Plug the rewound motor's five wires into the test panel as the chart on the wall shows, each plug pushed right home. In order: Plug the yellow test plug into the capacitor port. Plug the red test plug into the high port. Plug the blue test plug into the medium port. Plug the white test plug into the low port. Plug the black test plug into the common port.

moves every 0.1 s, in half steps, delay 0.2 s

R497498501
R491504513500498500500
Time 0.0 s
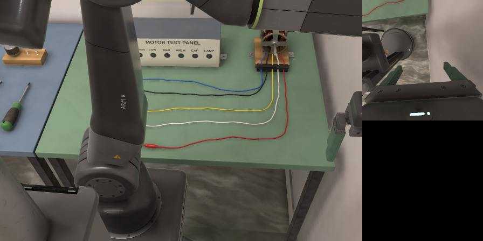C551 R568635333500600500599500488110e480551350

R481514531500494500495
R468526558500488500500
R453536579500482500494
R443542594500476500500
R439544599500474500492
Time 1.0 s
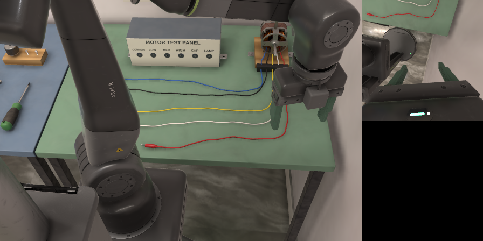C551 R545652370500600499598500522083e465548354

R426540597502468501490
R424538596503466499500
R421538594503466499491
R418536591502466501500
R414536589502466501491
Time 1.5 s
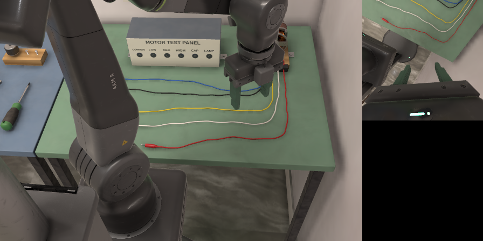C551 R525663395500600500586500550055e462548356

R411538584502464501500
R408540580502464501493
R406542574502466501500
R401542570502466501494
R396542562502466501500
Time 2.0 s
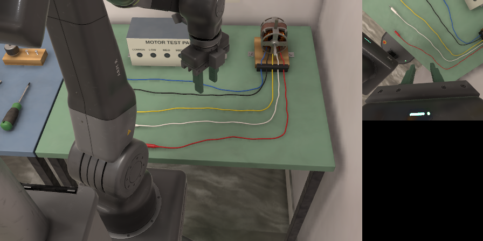C551 R501673416501600499566500575039e462549364

R394542558502466501496
R392542552502468501500
R389544545501468503500
R390548541501468503500
R390550541502470501500
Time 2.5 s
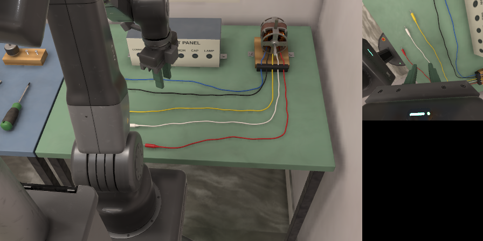C551 R473685431501600499540500592029e457552378

R395560537502472501500
R404572534501472503500
R422586529501474503500
R442596521501478503500
R468586512502484501500
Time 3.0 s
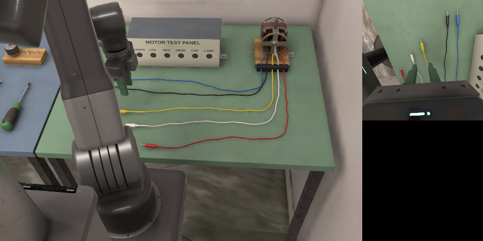C551 R447703439501600499515500599029e442561399

R487564505502490501500
R497538501
R500516500
hold
hold
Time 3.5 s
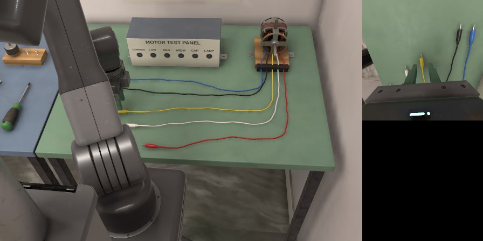C551 R442718441500600500507500600029e435571413

hold
hold
hold
R502498497
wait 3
R502510497
R503522495
R502530497
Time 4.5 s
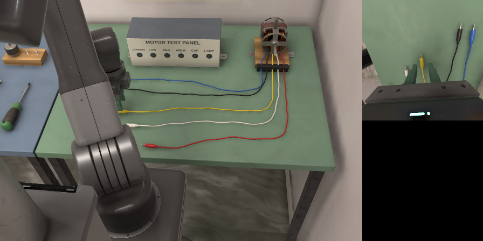C551 R442718441500600500507500600029e435571414

R502530497
R501524498
R501516498
hold
R501502498
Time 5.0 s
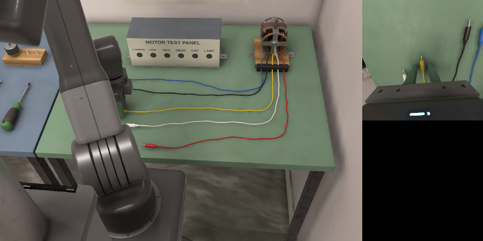C551 R443724440500600500507500600029e433576419

R502500497500500500471
hold
R501498498
hold
hold
hold
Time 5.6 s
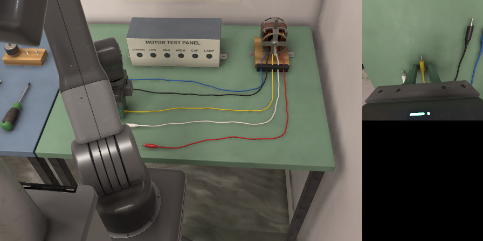C551 R443725441500600500507500600011e433577420

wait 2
R501476498500502500500
R507452500500510500500
R531438512502528501500
R555442526500548500500
R571464534500558500500
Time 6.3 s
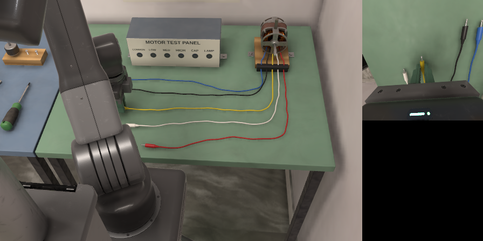C551 R444719441500600500513500599010e437571414

R577486536500562500500
R577498536500562500500
R576498535500560500500
R573498535501560498500
R572498533499562497500
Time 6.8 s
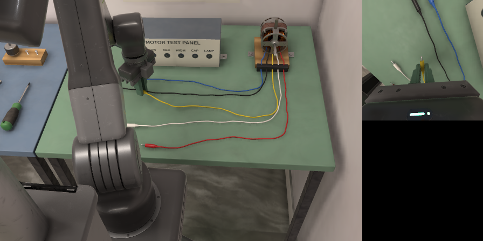C551 R463713451499600500562501578010e452570415

R572500533499562497500
R574498534500560500500
R577498536500560500500
R578498539501560498500
R574502551501558498500
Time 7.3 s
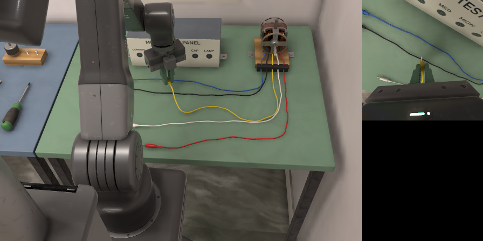C551 R482712460500600500595501532010e464574420

R566506560500554500500
R544508557500534500500
R520506545
R505502525
hold
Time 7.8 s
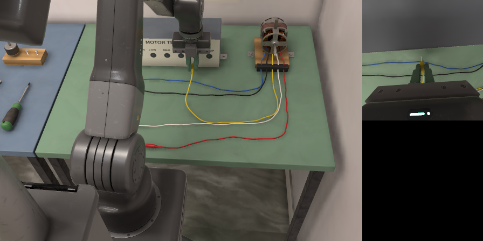C551 R498714474500600499600500490010e472581427

R498500499
hold
hold
hold
R497498498
hold
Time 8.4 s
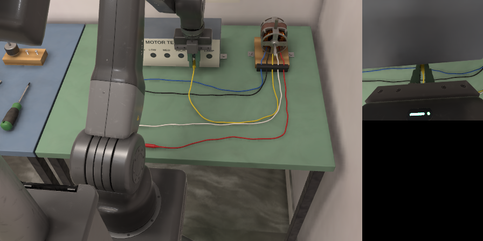C551 R499714477500600500600500490010e472582427

hold
hold
R499498504
R501498513
R501500516
R501500516
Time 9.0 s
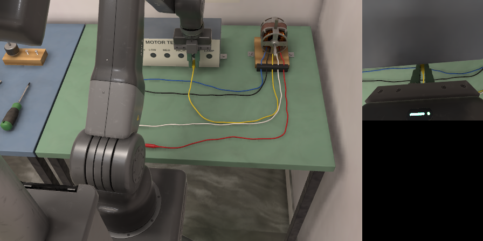C551 R498714478500600500600500490010e472582428

R500498514
R500498517
R500498522
R501498520
R501498520
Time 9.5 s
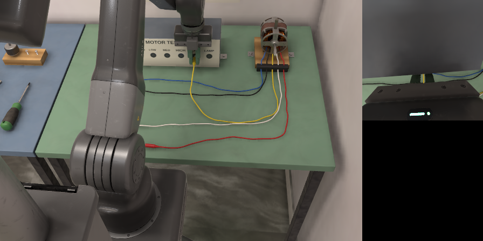C551 R499714481500600499600500490010e472584430

hold
R500498507
R499498502
R498498499
hold
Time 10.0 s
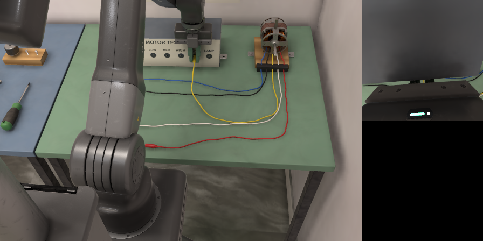C551 R499714483500600498600500490010e472585430

hold
R497498501503500499518
hold
hold
hold
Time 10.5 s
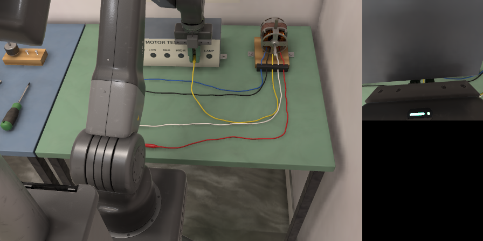C551 R499714483500600500599500490010e472584430

hold
hold
R499492494
R499474487
R493460468500492500500
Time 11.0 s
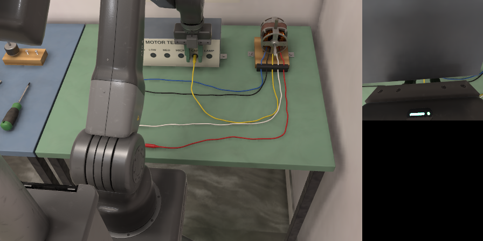C551 R499714483500600500600500490028e472584429

R477462438500476500500
R464474412500460500500
R455488399500448500500
R455498399500442500500
R458500403498442499500
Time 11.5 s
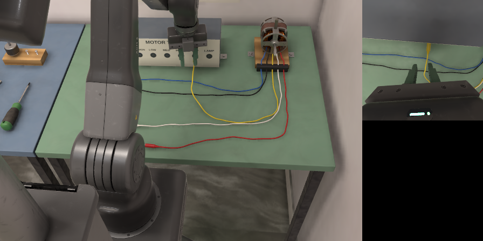C551 R494707468500600501599500512028e469575420

R458500406498442499500
R459500408500442500500
R459502408499440502500
R460504410499442502500
R460508407500442500500
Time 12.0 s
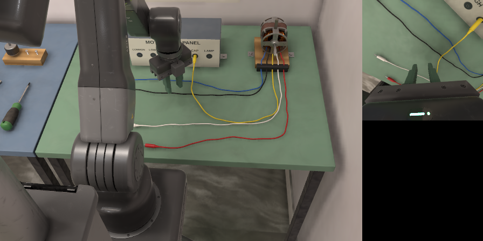C551 R481707441500600500575500566028e462564407

R458516406500442500500
R456524405500442500500
R459532408500448500500
R465532417498456499500
R474526439497470501500
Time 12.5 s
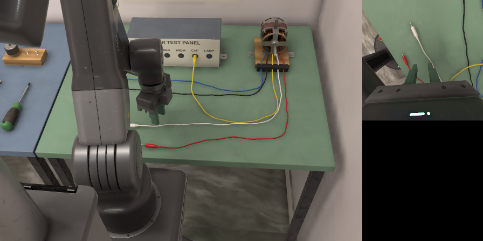C551 R471711418500600501536499593028e456562404

R484518463499484502500
R492508483
hold
hold
hold
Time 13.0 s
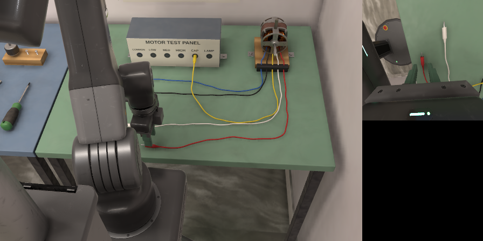C551 R466717407500600500517500599028e450567411

hold
hold
R500502500
hold
hold
hold
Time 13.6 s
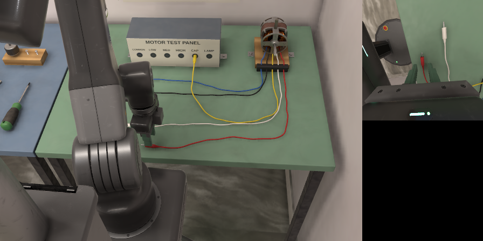C551 R466717407500600500517500598028e450567411

R501510498
R501524498
R500532500
R502534501
R500528500
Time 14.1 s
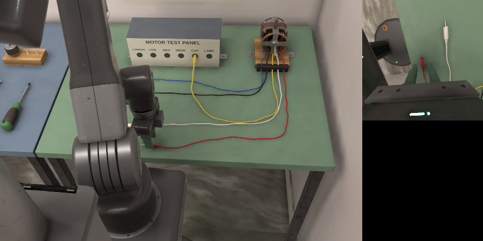C551 R467721407500600500518500598028e449572418

R498518499
hold
R501502498
hold
R501500498500500500472
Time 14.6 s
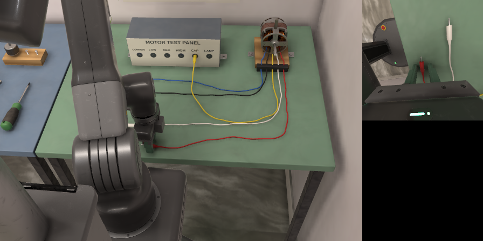C551 R466725407500600500518500598028e448578424

hold
hold
hold
hold
hold
hold
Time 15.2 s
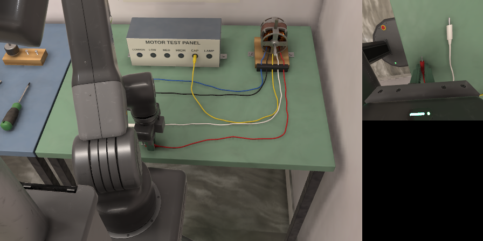C551 R467726407500600500517500598010e448578424

hold
R500476500500502500500
R501454506502506501500
R510440528503524499500
R520442555500544500500
R527462577499554502500
R529486588500558500500
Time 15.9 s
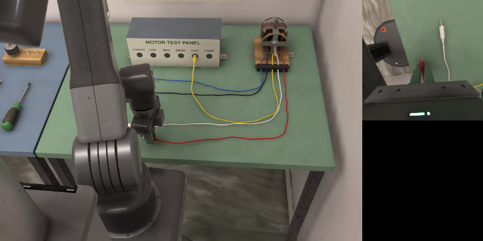C551 R468716412500600501530499596010e453565408

R530498591500560500500
R529498588500558500500
R527498584500558500500
R527498584501558498500
R527500584501558498500
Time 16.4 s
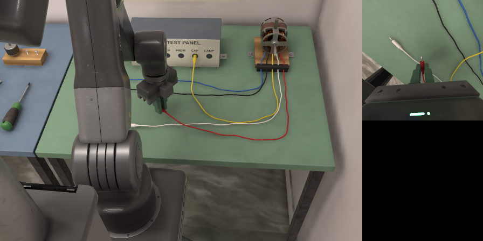C551 R475713435499600500574500567010e459567411

R527498584500560500500
R528498587500560500500
R530498591500558500500
R528502594503554499500
R524506592503546499500
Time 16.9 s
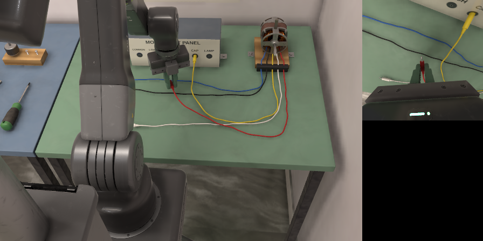C551 R483712458500600500598500518010e463573420

R515508573500528500500
R508508549500510500500
R503504524
hold
R498498499
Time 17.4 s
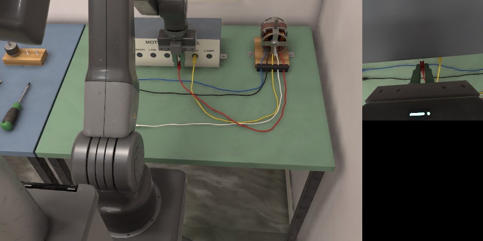C551 R487714478500600500600500490010e465581427

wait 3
R499498497
hold
hold
R502498504
R504498512
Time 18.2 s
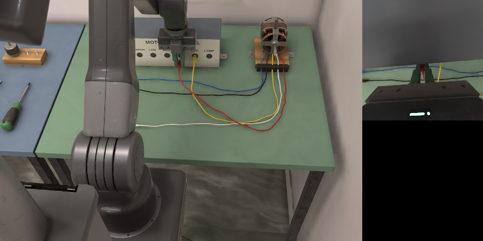C551 R487714478500600500600500491010e465581427

R501498516
R501498516
R501498516
R502498518
R502498521
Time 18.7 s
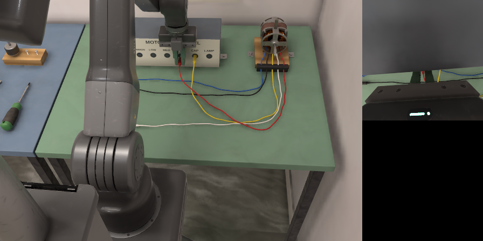C551 R487714481500600500600500491010e465583429

R502498521
R502498521
hold
R501498506
R500498500
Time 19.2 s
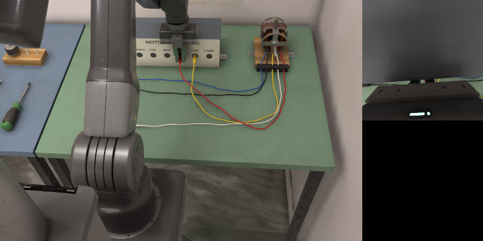C551 R488714484500600498600500491010e466584431

hold
hold
R499498497500500500500
hold
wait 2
R499498497500500500518
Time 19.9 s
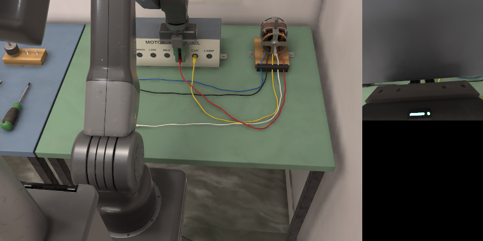C551 R488714484500600499600500490010e465584430

hold
hold
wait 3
R500498500
R499482494503500499500
R493462485503498499500
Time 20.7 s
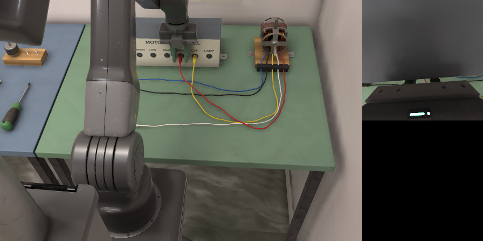C551 R488714484500600499600500490028e465584430

R469456481502480501500
R439468482500458500500
R423484488500444500500
R422494490500440500500
R427500493500440500500
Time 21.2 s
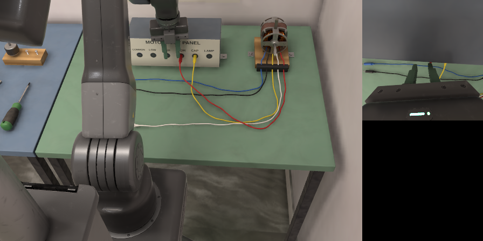C551 R477706480500600501599500517028e459577423

R430500493500440500500
R431500494500440500500
R432500492500440500500
R434504494500440500500
R434506494500440500500
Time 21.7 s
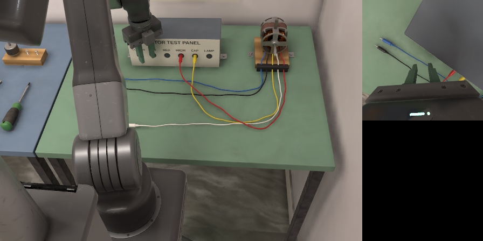C551 R458707479500600500575500567028e448575422

R434512494500440500500
R432516492500440500500
R430524493500440500500
R430530493500442500500
R439530494499454502500
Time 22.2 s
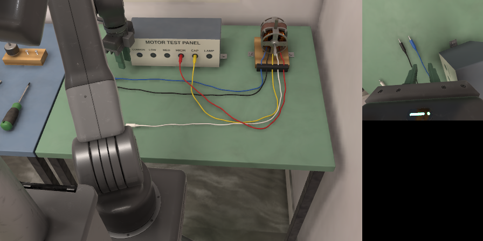C551 R440711477501600500528499596028e437578422

R453524494501468503500
R473514496502484501500
R492504497500494500500
hold
R501498498
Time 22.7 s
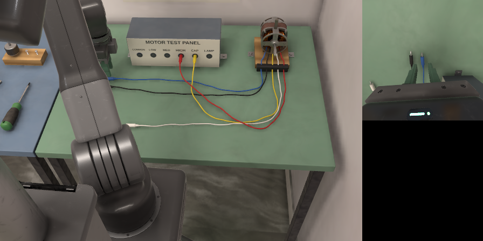C551 R429716476500600500502500600028e431581424

hold
R501508498
R503520499
R503530499
R502532501
R501528498
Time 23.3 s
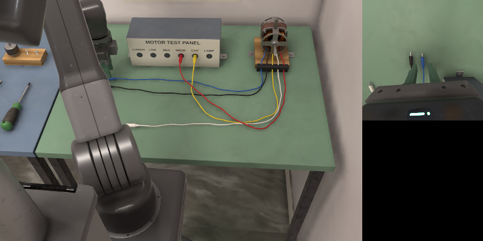C551 R429720477500600500502500600028e430584426

R501520498
hold
R501502498
R501500498502500501472
hold
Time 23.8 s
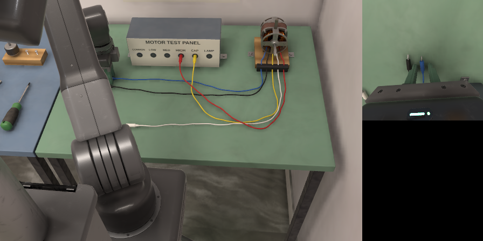C551 R429725477500600500502500600028e429587429

hold
hold
hold
hold
hold
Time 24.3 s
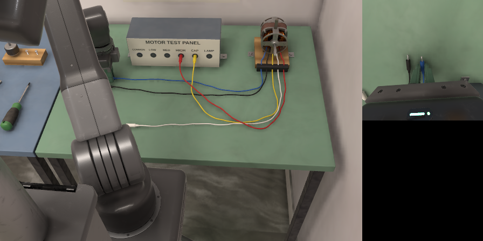C551 R429725477500600500502500600009e429587429

hold
R502478497500502500500
R505456496500506500500
R518444495500526500500
R533446494500546500500
R547460491500554500500
R553478490500554500500
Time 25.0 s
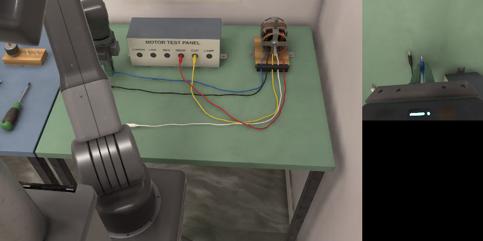C551 R433715476500600501520499598009e433580423

R556492490500556500500
R556496490500556500500
R556498490500556500500
R553498490500554500500
R553498490498554499500
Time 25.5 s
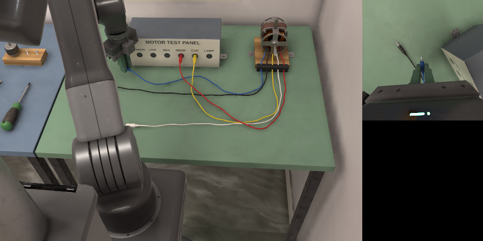C551 R447712474500600501566500575009e442577422

R553498490498556499500
R553498490500556500500
R553498490500554500500
R557498491500554500500
R561498493500556500500
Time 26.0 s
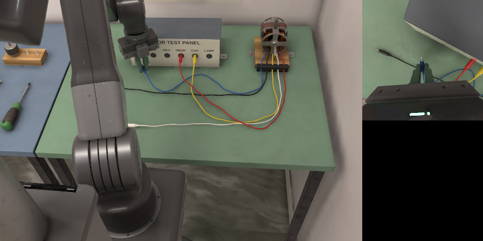C551 R461712472500600500594500533009e450576423

R560502508501554498500
R555506523501546498500
R536508532500528500500
R516506533
R505502521
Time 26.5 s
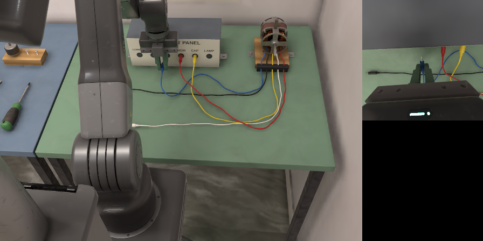C551 R475714476500600500600500491009e458579426

hold
hold
hold
hold
R500500507
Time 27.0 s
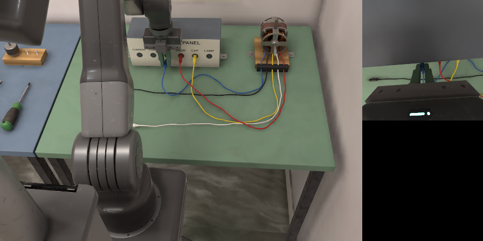C551 R476714479500600500600500491009e458580427

R500500514
R501500516
R501498513
R501498516
R502498518
R504496522
